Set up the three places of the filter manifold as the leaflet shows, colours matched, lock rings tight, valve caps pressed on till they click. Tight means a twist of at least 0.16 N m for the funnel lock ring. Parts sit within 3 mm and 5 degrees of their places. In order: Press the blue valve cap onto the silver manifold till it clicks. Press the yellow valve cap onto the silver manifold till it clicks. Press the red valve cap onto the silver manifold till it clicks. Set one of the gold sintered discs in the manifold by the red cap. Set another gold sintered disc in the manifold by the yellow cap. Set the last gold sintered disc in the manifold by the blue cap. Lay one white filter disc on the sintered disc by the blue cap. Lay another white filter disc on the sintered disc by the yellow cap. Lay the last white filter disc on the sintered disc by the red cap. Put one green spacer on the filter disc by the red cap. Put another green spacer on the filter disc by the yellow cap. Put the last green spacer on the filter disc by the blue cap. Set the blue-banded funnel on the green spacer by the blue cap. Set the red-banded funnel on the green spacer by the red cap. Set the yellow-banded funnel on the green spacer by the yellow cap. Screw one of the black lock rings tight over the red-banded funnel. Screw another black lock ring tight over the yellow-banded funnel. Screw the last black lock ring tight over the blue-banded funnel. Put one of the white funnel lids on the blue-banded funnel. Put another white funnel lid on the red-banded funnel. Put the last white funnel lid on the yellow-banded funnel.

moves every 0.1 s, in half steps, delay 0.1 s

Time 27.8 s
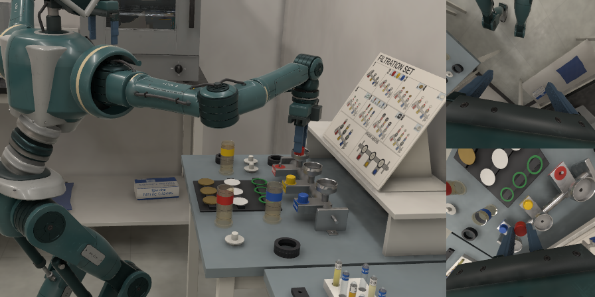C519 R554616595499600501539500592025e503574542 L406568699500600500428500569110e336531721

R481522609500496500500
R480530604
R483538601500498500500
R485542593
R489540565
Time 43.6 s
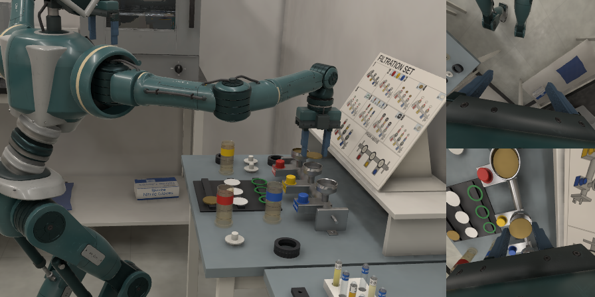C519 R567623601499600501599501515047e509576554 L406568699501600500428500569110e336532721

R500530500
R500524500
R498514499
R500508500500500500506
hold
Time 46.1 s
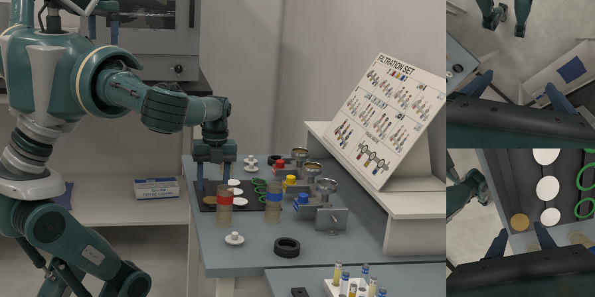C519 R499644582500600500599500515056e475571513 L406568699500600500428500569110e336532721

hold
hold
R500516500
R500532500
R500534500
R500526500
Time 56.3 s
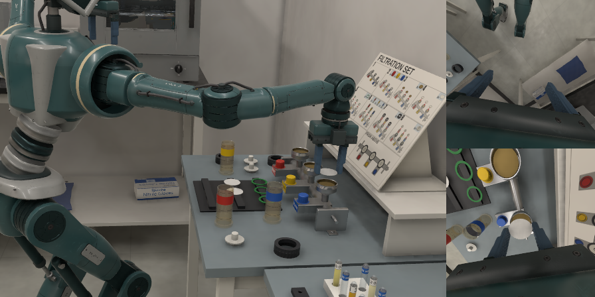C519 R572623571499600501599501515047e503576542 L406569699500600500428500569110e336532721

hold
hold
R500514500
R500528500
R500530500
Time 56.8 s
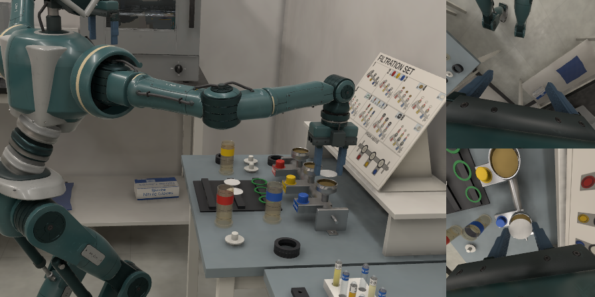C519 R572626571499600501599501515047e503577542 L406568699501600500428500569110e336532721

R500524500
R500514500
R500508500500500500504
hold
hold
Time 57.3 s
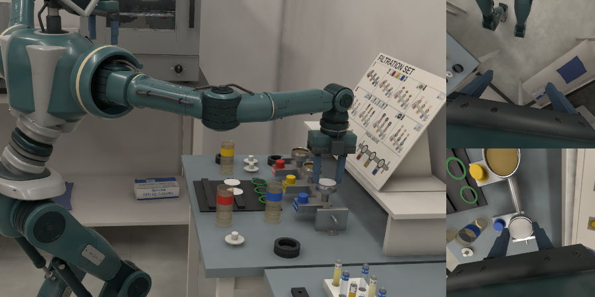C519 R571629571499600501599501515051e503577541 L406568699501600500428500569110e336532721

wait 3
R493490502
R483478510
R459476522
R434484536500500500503
R418494542
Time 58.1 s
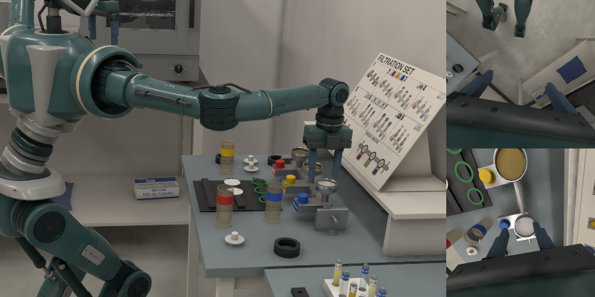C519 R565625574499600501599500515051e500576536 L406569699500600500428500569110e336532721

R408500548
R406508549
R406512547
R408518548
R408524548
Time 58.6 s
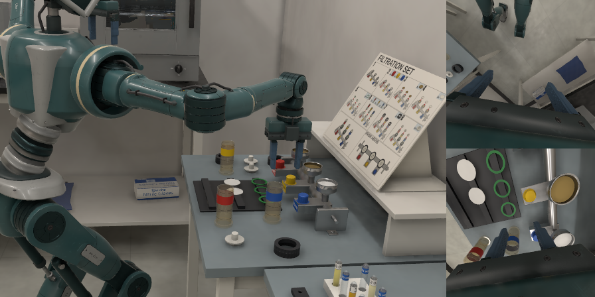C519 R541627586500600500599500515054e493575528 L406568699500600500428500569110e336532721

R411532546
R416538543
R425550540
R437558533
R461552521
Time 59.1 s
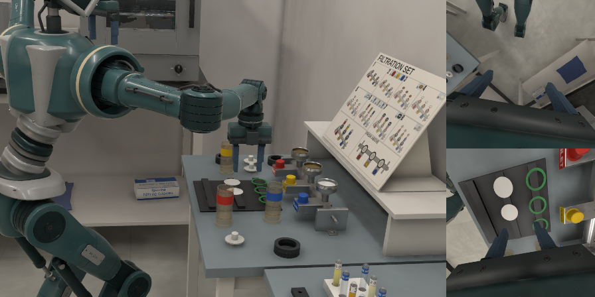C519 R519638598499600499599501515054e493575528 L406568699500600500428500569110e336532721

R481540509
R495522503
hold
R502500501
hold
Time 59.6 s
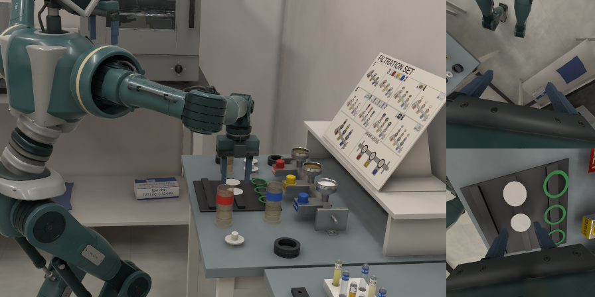C519 R515645600499600500599501515054e494576529 L406568699501600500428500569110e336532721

R500502500
R500514500
R500528500
R500530500
R500526500
R500518500
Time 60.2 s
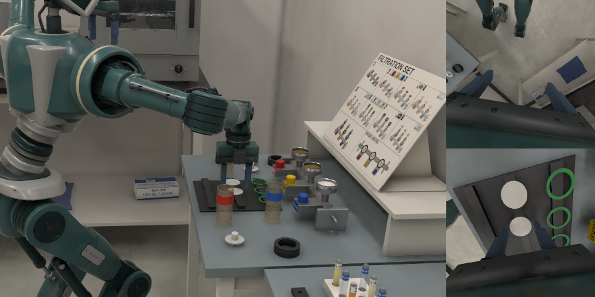C519 R515650600499600500599501515054e495577530 L406568699501600500428500569110e336532721

R500510500
R500504500
R500502500
R500502500
R500500500500500500493
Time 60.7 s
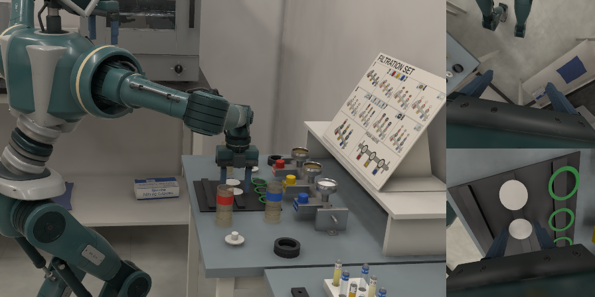C519 R515652600499600500599501515054e495577530 L406568699501600500428500569110e336532721

R500500500
hold
hold
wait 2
R502480501
R510456501
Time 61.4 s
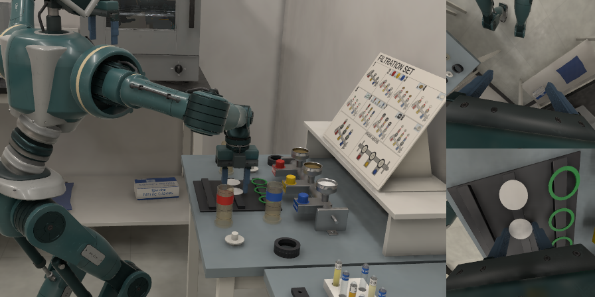C519 R515651600499600500599501515047e495577530 L406569699500600500428500569110e336532721

R531438500
R556432501
R575434500
R585440500
R591448502
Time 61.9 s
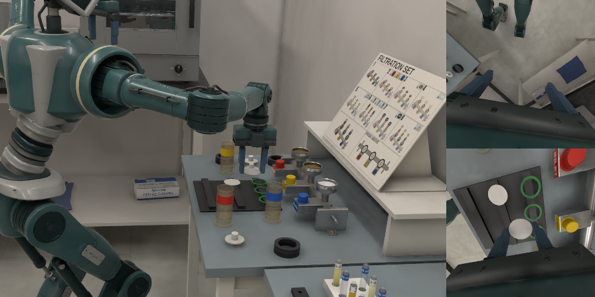C519 R531633600499600500599501515047e497577533 L406568699501600500428500569110e336532721

R595454501e528498541 Le500500500
R599460500
R599464502
R595474501
R591480500
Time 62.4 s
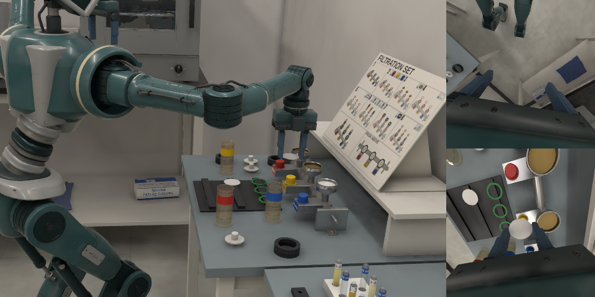C519 R556623600498600501599502515047e506576546 L406568699501600500428500569110e336532721

R568494500
R544506499
R523508500
hold
hold
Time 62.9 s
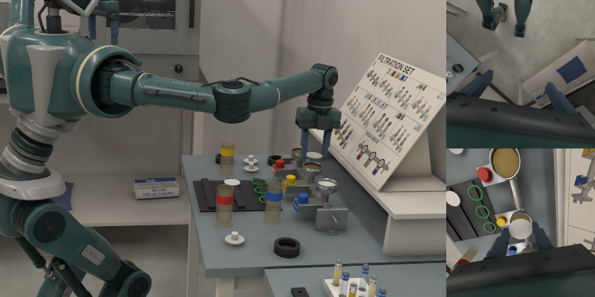C519 R567623601499600501599501515047e509576554 L406568699501600500428500569110e336532721

hold
hold
R500516500
R500528500
R500530500
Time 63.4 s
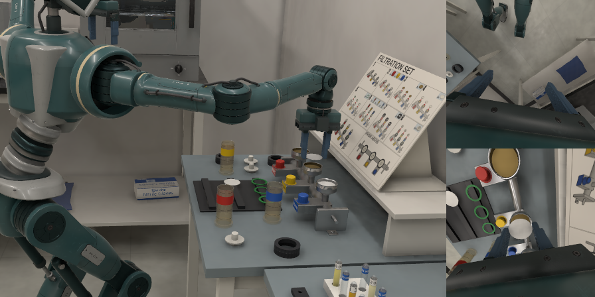C519 R567626601499600501599501515047e509577554 L406569699501600500428500569110e336532721

R500524500
R500516500
R500506500500500500504
R500502500
hold
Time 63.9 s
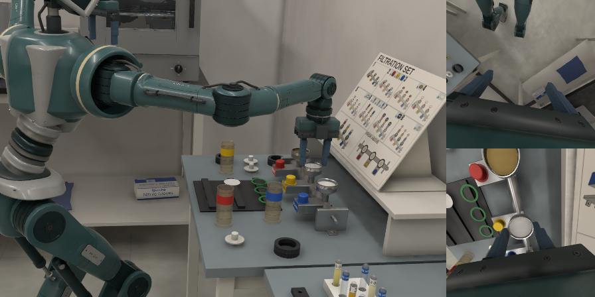C519 R567629601499600501599501515051e509578554 L406568699501600500428500569110e336532721

hold
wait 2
R493486502
R482472505
R455470513
R426482521500500500503
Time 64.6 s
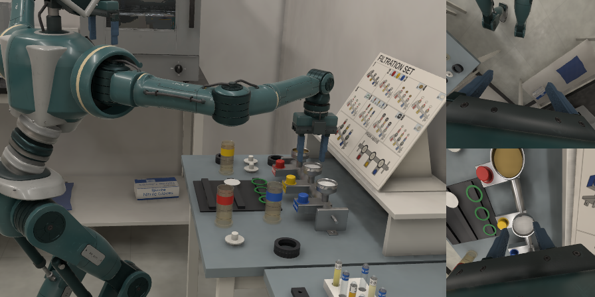C519 R562625602499600500599501515051e508577551 L406569699500600500428500569110e336532721

R408498527
R401512529
R397524530
R397532530
R401538529
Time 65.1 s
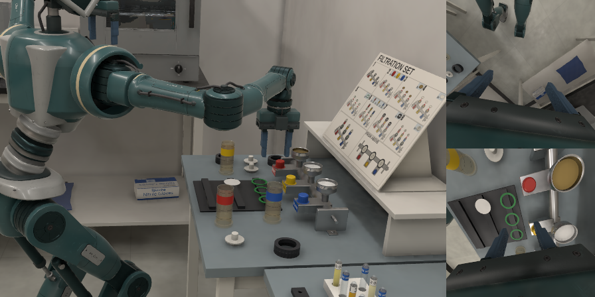C519 R536629609500600500599500515054e503578542 L406568699500600500428500569110e336532721

R403544528
R410550525
R423556525
R448550517
R473540509
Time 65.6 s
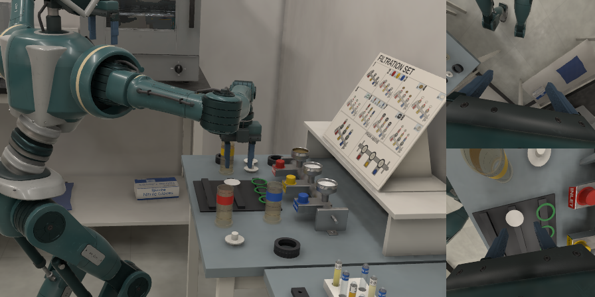C519 R515642615499600499599501515054e503580542 L406569699500600500428500569110e336532721

R489524503502500501500
hold
hold
hold
R500514500
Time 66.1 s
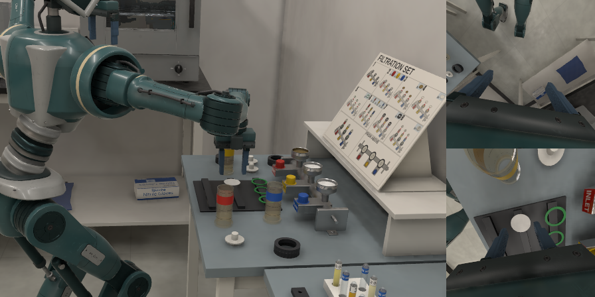C519 R513645616499600500599501515054e503581542 L406568699501600500428500569110e336532721

R500528500
R501532498
R500526500
R500518500e503494503
R500510500e503492505
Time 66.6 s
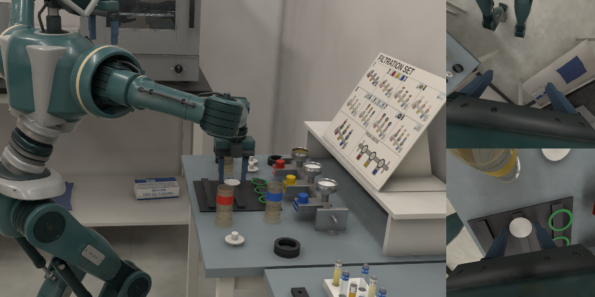C519 R513652616499600500599501515054e503582543 L406569699501600500428500569110e336532721

Re499502502
R500502500
hold
hold
R500500500500500500493
hold
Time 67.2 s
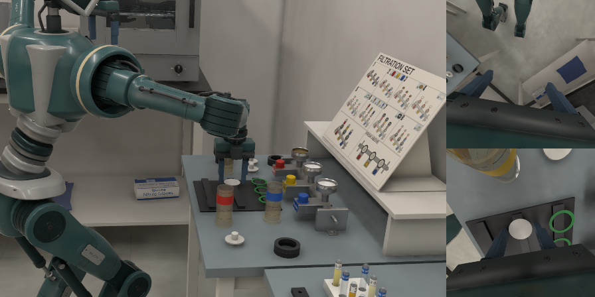C519 R513652616499600500599501515054e503582543 L406569699501600500428500569110e336531721

hold
hold
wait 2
R502480501
R508458502
R529440508
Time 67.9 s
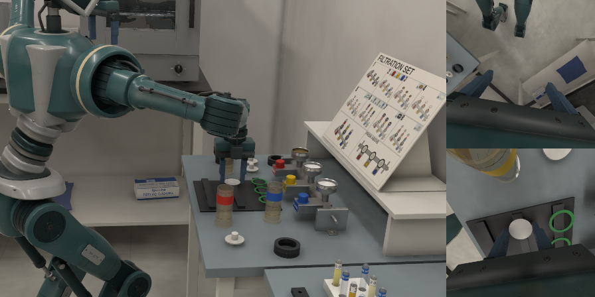C519 R514649616499600500599501515047e503581543 L406569699500600500428500569110e336531721

R552432514
R571432521
R581440524
R586448525e524490550
R590454526
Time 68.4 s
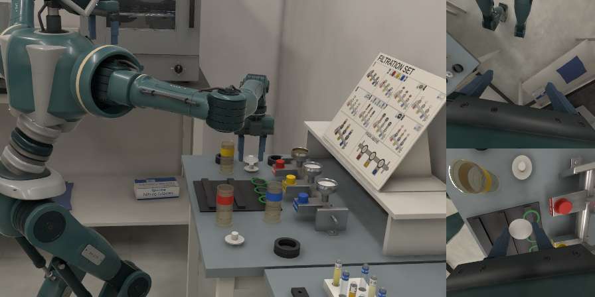C519 R530632621499600500599501515047e507579551 L406569699501600500428500569110e336532721

R592458527
R593464525
R593472525
R586482525
R565494520
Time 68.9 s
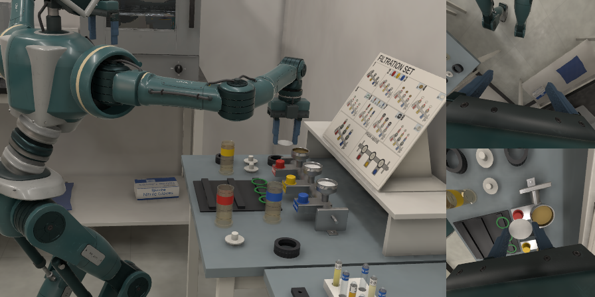C519 R555622628498600501599502515047e513577569 L406568699501600500428500569110e336532721

R542506511
R520508503
hold
hold
hold
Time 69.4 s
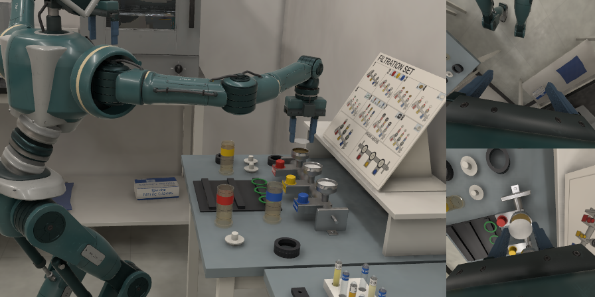C519 R562623630499600501599501515047e513577574 L406568699501600500428500569110e336532721

R502516501
R502528501
R500530500
R500524500
R500514500
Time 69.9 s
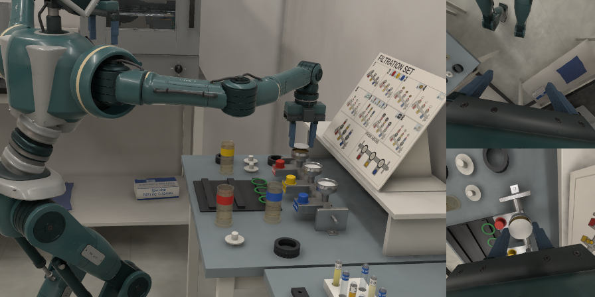C519 R562628630499600501599501515047e513579574 L406569699500600500428500569110e336532721

R500508500500500500504
hold
hold
hold
R494486498
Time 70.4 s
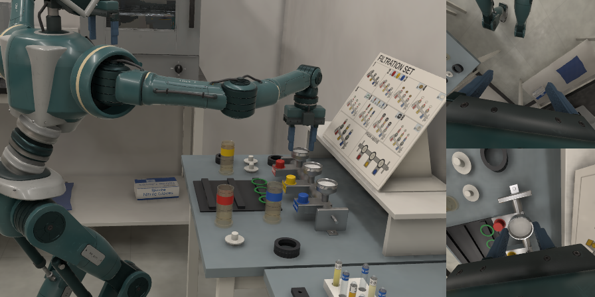C519 R563629630499600501599501515051e513579574 L406569699501600500428500569110e336532721

R487472494
R466466487
R442476478500500500503
R425496471
R416516467
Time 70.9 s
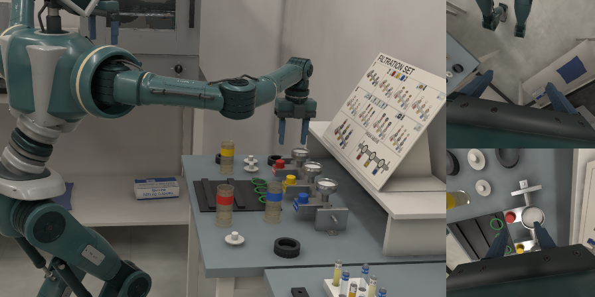C519 R551624626499600500599500515054e511578563 L406568699500600500428500569110e336532721

R418538467
R427556472
R444570479
R462572486
R479560492
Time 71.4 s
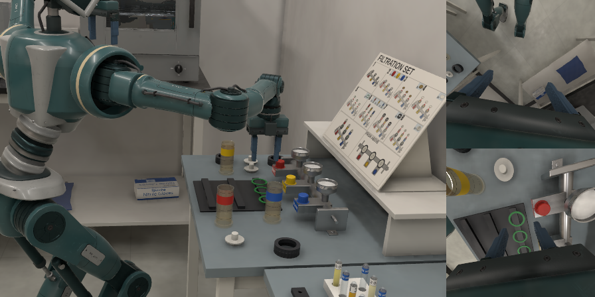C519 R534639619499600500599501515054e507581549 L406568699500600500428500569110e336532721

R490542497
R498522499
hold
hold
hold
R500516500e501498502
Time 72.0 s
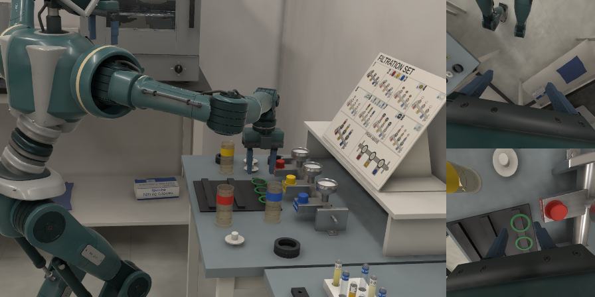C519 R533644618499600500599501515054e506582549 L406568699501600500428500569110e336532721

R500532500e501500502
R499534502
R500526500
R500516500
R500508500
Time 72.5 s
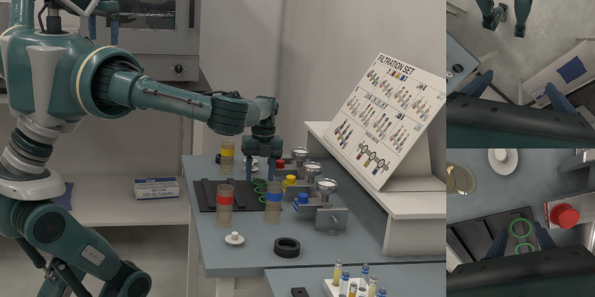C519 R533651619499600500599501515054e507583550 L406568699500600500428500569110e336532721

R500504500
hold
R501500498500500500491
hold
R500500500
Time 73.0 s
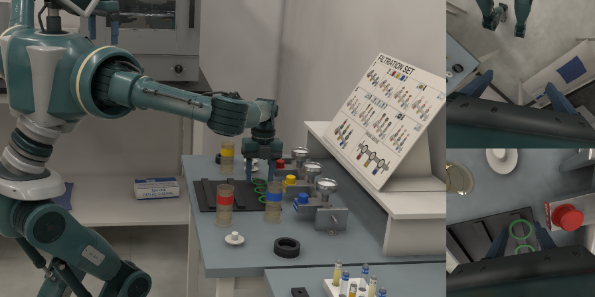C519 R533652618499600500599501515047e507583550 L406568699501600500428500569110e336532721

hold
hold
hold
R500480500
R502458501
R511436505
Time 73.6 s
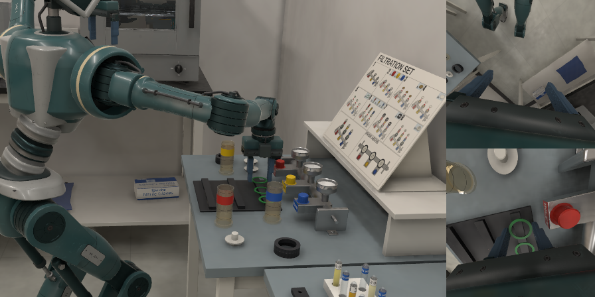C519 R533647619499600500599501515047e507582549 L406568699500600500428500569110e336532721

R520422510
R537416516
R552422520
R567434527
R575448529
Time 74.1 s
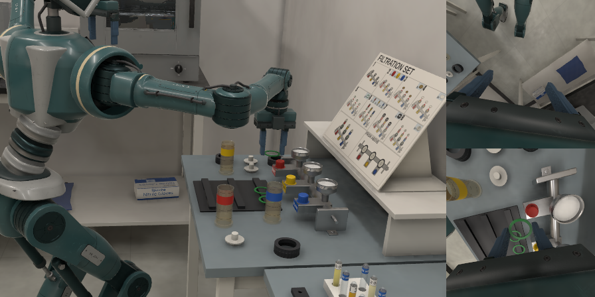C519 R545627623499600501599501515047e510579557 L406568699501600500428500569110e336532721

R581464530
R577480529
R560496523
R539506515
R519508507
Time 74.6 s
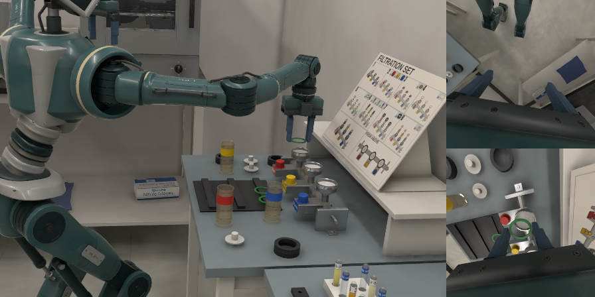C519 R562622630498600501599502515047e513577574 L406569699501600500428500569110e336532721

hold
hold
hold
R502514501
R502526501
R501530498
